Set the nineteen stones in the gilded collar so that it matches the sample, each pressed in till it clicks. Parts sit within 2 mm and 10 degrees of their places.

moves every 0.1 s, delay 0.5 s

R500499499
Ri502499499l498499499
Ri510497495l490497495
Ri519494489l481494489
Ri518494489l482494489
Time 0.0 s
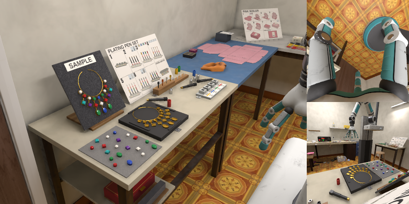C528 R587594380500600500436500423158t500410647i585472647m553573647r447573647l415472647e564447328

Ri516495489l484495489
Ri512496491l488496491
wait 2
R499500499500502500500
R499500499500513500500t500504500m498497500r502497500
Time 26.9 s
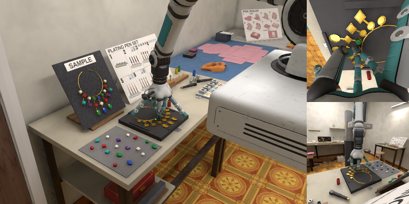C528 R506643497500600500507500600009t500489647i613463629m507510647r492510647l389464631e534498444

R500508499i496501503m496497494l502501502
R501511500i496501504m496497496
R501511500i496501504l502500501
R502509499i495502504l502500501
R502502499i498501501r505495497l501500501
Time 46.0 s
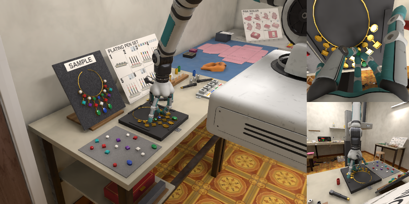C528 R509643502500600500598500482011t500488647i603466638m508511647r492511647l396466636e537500445

hold
R500500499500499500500t500502499i502499498m499499499r501499499
R500500499500498500500t500499500i501500500m500499500r500499500
R501498499500498500500m500501500r500501500
R501496499t500499500m501501500r499501500
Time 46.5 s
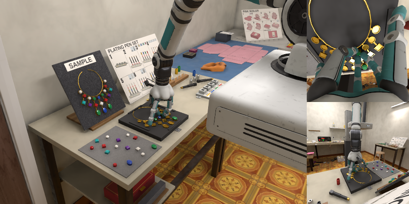C528 R509646502500600500598500482011t500488647i603466638m508511647r492511647l396466636e537503446

R500492500t500499500
R500489500t500499500m501501500r499501500
R500491499t500497500m502503500r498503500
R501496499t500497500i504498497m501502500l496499497
Ri507498494m500501500r499502500l494498496
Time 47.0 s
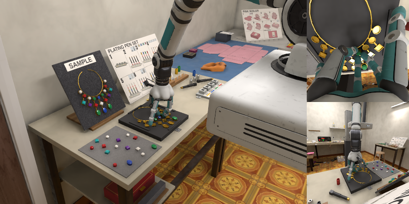C528 R509646502500600500599500485012t500486647i602467638m509512647r492511647l396466636e537503446

Ri507498494l493497495
R501499499500499500500t500503500i506498494m499498500r502498500l494498495
R501498500500494500500t500506500m497496500r504495500l497499497
R502498500500489500500m497496500
R503499500500487500500t500506499m497495499r504495499
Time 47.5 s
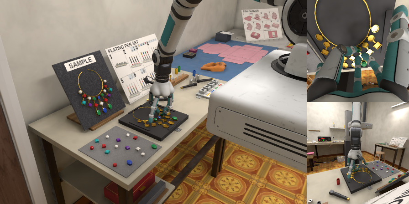C528 R509643502500600500599500485018t500484647i604466637m511514647r490514647l396466636e537500445

R502500499500486500500t500506499m497495499r504494499
R502500500500486500500t500506500m497496500
R502499500500486500500t500505500m496496500r504494502
R502499500500487500500m495495501r504495501
R501500500500488500500t500502499m495495501r505495499
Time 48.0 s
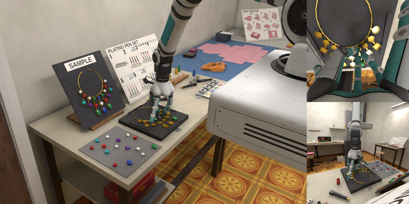C528 R509643502500600500600500493011t500488647i612463629m508512647r492511647l389464631e537500445

R500503499500492500500t500505498i499501502m496497497r506494497l499500499
R500506499i498501502l501500500
R501508499i496501504
R502511499t500503499i496501504
R502511499t500504498i496501504m496496497l498499498
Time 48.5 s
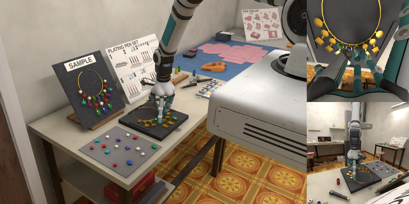C528 R510643502500600500598500520000t500494647i612463629m507507648r494506651l390464632e537500446

Ri498501502l497499498
R503503499
R503495498t500502499
R501491492l499500499
R499489487t500502498i501500499m496497497
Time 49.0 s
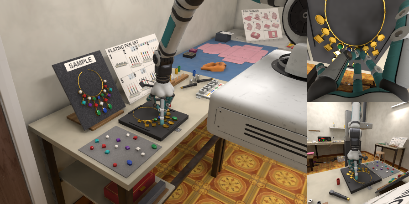C528 R509644502500600500596500527000t500497646i610464632m507508648r494506651l394465635e537501446

R499492489
Rt500503498m496497497l501500501
Rt500504498l502501501
Ri502499498m495497498r506495497
R500499499i503499497l500500499
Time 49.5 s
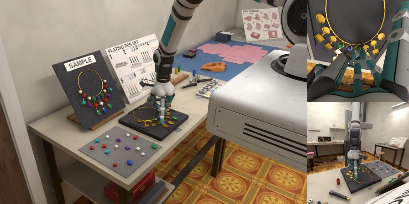C528 R510643501500600500596500526000t500496647i608465634m507507648r494506651l392465634e537499445

R498499495500499500500t500499499i504498497m498500498r503499498l497499498
R493499490500498500500t500487502i505498495m504508500r499504498l496498497
R486499482500498500500t500484500i507498494m505510499r494511498l495498496
R479499474500497500500t500486500m506511500r493513499l496499496
R472499466501497500500r491514501
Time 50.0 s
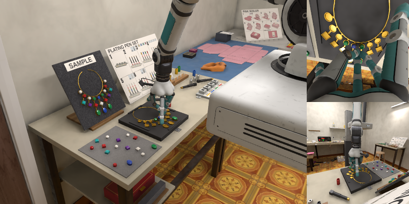C528 R509641499500600500596500526000t500495647i606466635m507507648r494505651l394466635e537496444

R468500460500497500500r496506498
R466501458500497500500m501501500
R467503459500496500500
R471508464500496501500
R476513470499497501500
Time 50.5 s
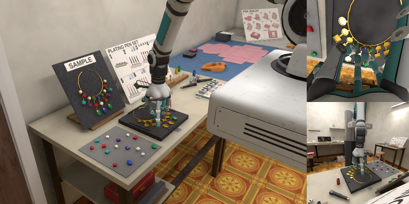C528 R503641491500600500595500530019t500480647i612464630m511515647r491512648l389464631e532494441

R485515480499498500500
R492513490500498500500
R498507497
R500501500
hold
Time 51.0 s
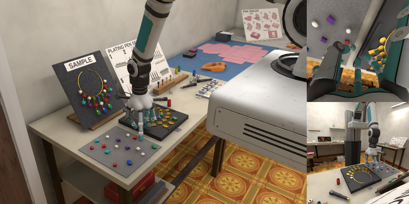C528 R485643470500600501593499536028t500478647i613464629m513518647r487518646l387464629e519492431

hold
hold
hold
hold
R502499500
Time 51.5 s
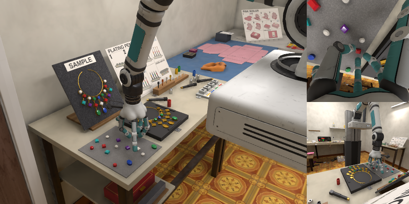C528 R480648465501600500592499538029t500478647i613464629m513518647r487518646l387464629e515497429

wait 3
R500504500t500504500m497497500r502497501
R500509500t500506500m496495500r502496501
R501508500t500506500r503496500
R501504500t500506499m496495499r504495499
Rt500503498i499500501m498497498r503497498l501500501
Rt500503499i498500502r503496499l502501502
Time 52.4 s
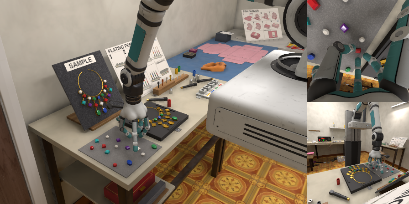C528 R481649465500600500592500538028t500478647i613464629m513518647r487518646l387464629e515496429

R500502500t500502499i497501503m499498499r502497499l503501503
Ri497501503l504501503
Rl504501503
R500501500500500501500l504501503
R500496500i499500501
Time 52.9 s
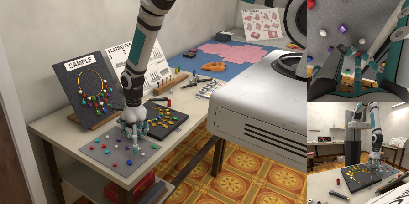C528 R481651465501600500592499538016t500485646i613464629m509513646r490514647l388464629e515499429

R501489501500499501500
R507482505500496500500
R515478511500492500500
R525480520500487500500
R533486526500484500500
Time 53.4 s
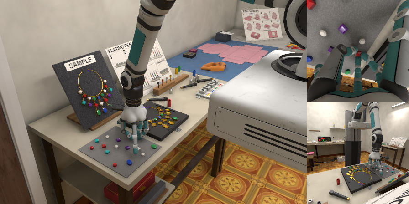C528 R481651465500600500592500538015t500485646i609465632m509513647r490513647l393465633e515499429

R536492529500484500500
R535497529500484500500
R531499527500483500500
R526501521500483500500
R518504514500486500500
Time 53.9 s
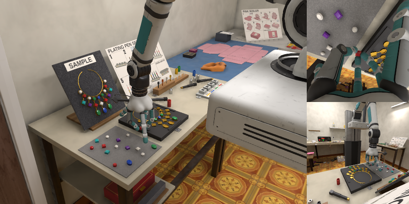C528 R488642471500600500585500552015t500485646i609464633m509513647r491513647l394465634e520492431

R511506508501490500500
R505504503501494499500
hold
R500499499500500500500
hold
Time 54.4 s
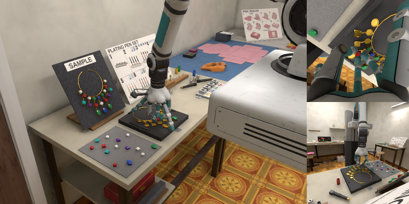C528 R505642485500600500565501576015t500485646i609464633m509513647r491513647l394465634e531491440

hold
R501503500500501500500
R501507500
R501507499500501500500
R501504499m500497499r500499499l501500501
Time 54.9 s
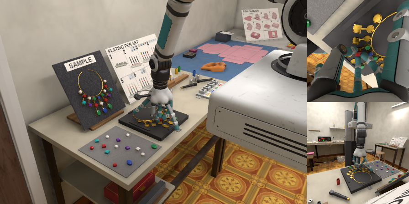C528 R506643486500600500559500581015t500485646i609464633m509513647r491513647l394465634e532493441

hold
R500500500
hold
hold
R501499499500498500500m499499499
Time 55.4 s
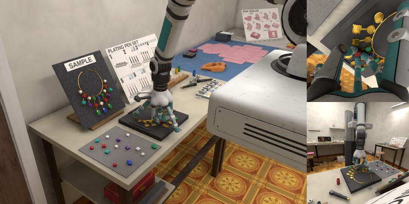C528 R507646486500600500560500580015t500485646i609464633m509512646r491513647l394465634e532495442

R501499499500497500500t500501500m499500500
R501498500t500499500m500501500r500501500
R501495500
R501491499t500499500m501501500r499501500
R501489499t500499500r499501500
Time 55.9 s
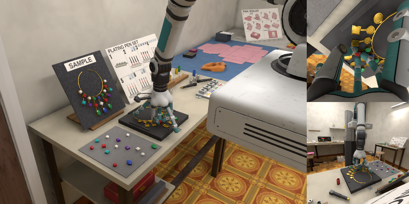C528 R506646487500600500560500580014t500485646i609464633m509511646r490513646l395465635e532496442

R501493499t500497500i502500499m502502500r498502500l497499498
R501497500i503499497m501502500r499501500l495499496
Rm501502500l495499496
Ri503499497l496499496
R501499499500499501500t500502500m499499500r501500500l497499497
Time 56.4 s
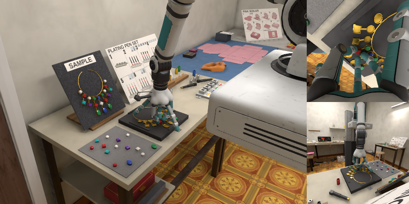C528 R507644486500600500558500581017t500484647i609464633m510513646r490514646l395465635e532494441

R501498500500494501500t500505500m497497500r503497500
R502498501500489500500t500505500
R502499501500487500500t500505500m497496500r503496500
R501500501500486500500t500505500m497496500r503496500
R501500501500486500500t500505500m497496500r503496500
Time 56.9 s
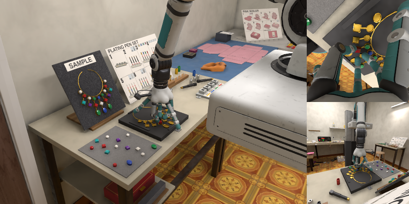C528 R507643487500600500558500581021t500481647i609464632m511515646r489515646l389464631e533493441

R501500501500486500500t500505500m497496500r503496500
R501499501501487500500t500505500m497495500r503496500
R500499500501488500500t500505500i503499497m495494502r504495501
R500503500500492500500r505494501
R500507499t500504498i502499498m495496496r504496497l501500501
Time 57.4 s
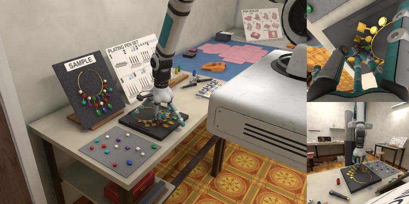C528 R507643487500600500539500592009t500489647i610464632m507510647r492511647l388464629e533493441

R501508499t500504498i501500499m494495497r505496496l502501502
R501511499l503501503
R501511500t500503499i499500500m494494497r505496497l504501503
R501509500l504501504
R501502500i501500499l504501504
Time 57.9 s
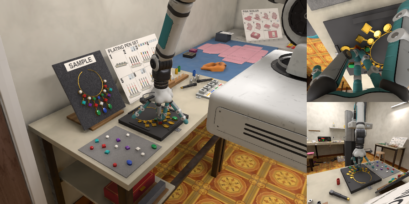C528 R507644488500600500520500598000t500495647i610464632m506506651r493507650l388464629e533493442

R502495500i502499498l504501503
R507491496t500501499i503499497m495494497l501500500
R511489491i504499497l498499498
R509492493i505499496l498500499
hold
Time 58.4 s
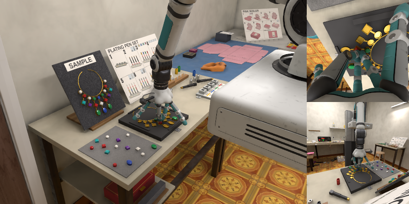C528 R507644487500600500520500598000t500497646i605466636m506507651r493508649l392465633e533495442

Ri502499498m494495497l502501501
R500499500t500504498l499500499
Rl499499499
Rl501500501
R501499499
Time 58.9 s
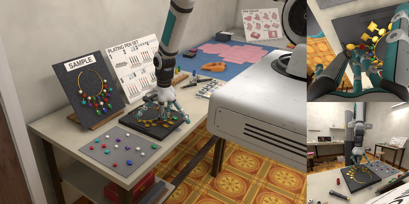C528 R510641485500600500520500598000t500495647i607465634m506505651r493506649l392465634e535490441

Rl501500500
hold
Rl500500499
Rt500503498m495496497l500500501
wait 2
R497499496i503499497r505496497
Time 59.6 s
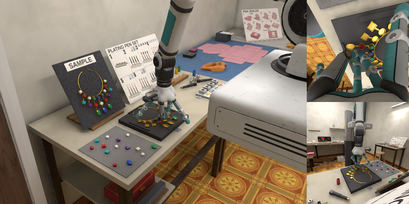C528 R510641486500600500520500598000t500495647i606465635m506505651r493506649l394466635e535490441

R493499491500499500500t500499499i504499497m496499497r503499497l500500499
R486499484t500490500m502506498r497507500l496499496
R480499477500499500500t500484500m503508496r493512500l493498494
R473499470500499500500t500484501i504499497m507513498r495510499l493498494
R468499465500498500500i504499496m506510498r496507498
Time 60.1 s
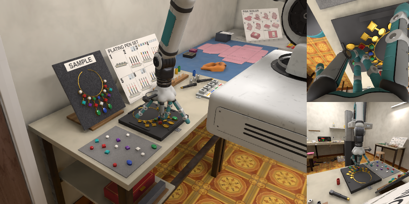C528 R510641486500600500520500598000t500495646i606465635m506506651r493506649l394465635e535490441

R466500463t500496500i504499496
R466500463500499501500i503499497r498502500
R467501462500499501500
R468504464500498500500
R471509469
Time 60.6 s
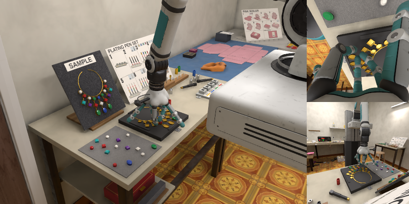C528 R501641476500600500519500598018t500481646i609465633m508512647r489515648l388464630e528488436

R477513475499499501500
R486514484499499501500
R494512492
R499507497
hold
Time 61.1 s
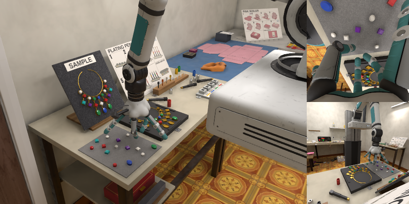C528 R482642456501600501516499599029t500477646i613464629m513518646r487518647l387463629e514488425

hold
hold
R501504500t500503500m499498500r502497500
R501508501t500507500m497495500r503496500
R501508501t500505500m495492500
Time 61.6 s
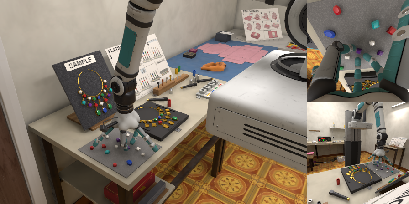C528 R474649448500600500514500599029t500477646i613464629m513518646r487518647l387463629e508494421

R501504500t500505500m497496500r504495500
Rt500504500m497496500
R501502499t500502499i499500501m499499499r502498499l502501502
Rt500502499i496501503m499498499r502498498l504501504
Rt500503499i495501504m499498499r503497499
Ri495501504r503498499l505501504
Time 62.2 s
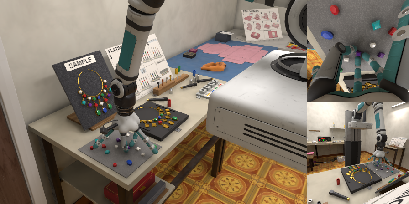C528 R474651448500600500514500599020t500483646i613464629m511515647r489515647l387463629e508496421

R501500499i497501503l502501501
R501496499t500502499l501500501
R501490499l501501501
R504484502500496500500i499501501m498498499l502501502
R507482507500491500500r501498499l501501501
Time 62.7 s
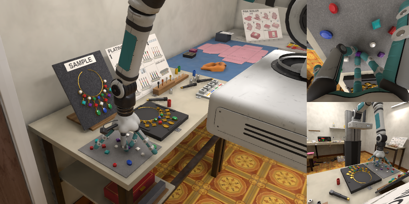C528 R474651448500600500515500599015t500485646i609464632m509512646r490513647l390464631e508496421

R511484513500487500500l501500501
R514487518500484500500
R517490522500483500500l500500499
R519493524500483500500l498499498
R520495524500482500500l498500499
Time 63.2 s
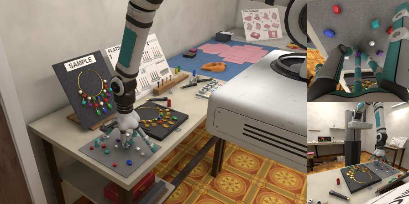C528 R475648448500600500512500599014t500486647i606465635m509512647r491513647l393465634e509493421

R519497525500482500500l501500501
R519498525500483500500l502501501
R519499525500483500500l500500499
R520500524500483500500
R519500523500483500500
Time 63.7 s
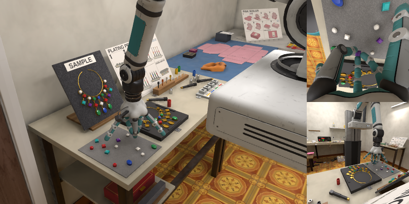C528 R482642458500600500483500598014t500485647i606466635m509512647r490513647l394465635e515488426

R517499521501483500500
R515499519501483500500
R512501516500482500500
R509503512500483500500
R507504507501486499500
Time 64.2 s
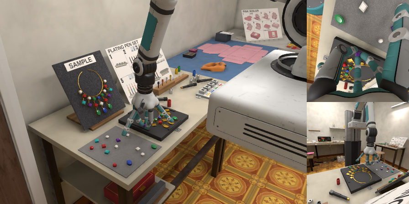C528 R492641472500600500451500587014t500485647i606466635m509512647r490513647l396466637e523489433

R504503503501489499500
R502502501500494500500
R501500500
hold
hold
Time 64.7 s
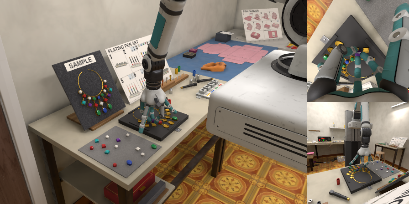C528 R500642482500600500425500567014t500485647i606466635m509512647r490513647l396466637e529492438

hold
R500503499500501500500
R500507499500502500500
R500507499500502500500
R501505500
R501502500
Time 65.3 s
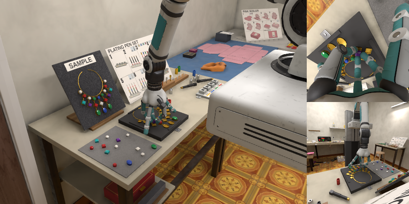C528 R501643483500600500419500559014t500485647i606466635m509512647r490513647l396466637e529493439

R501500499
hold
hold
R501500500500499500500r501499500l496499497
R501499500500497500500t500501500m499499500l499499499
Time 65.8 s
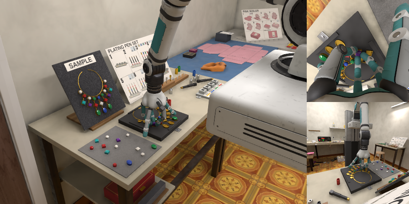C528 R500646483500600500420500561014t500485647i606466635m509512647r491513647l396466637e528496439

R501498499t500499500m500501500r500501500l501500500
R500496499r499501500l501500501
R500492500t500499500m501501500
R501488500t500499500m501501500r499501500
R501492500t500497500m502502500r498502500l501501501
Ri503499497m502502500r499502500l497499497
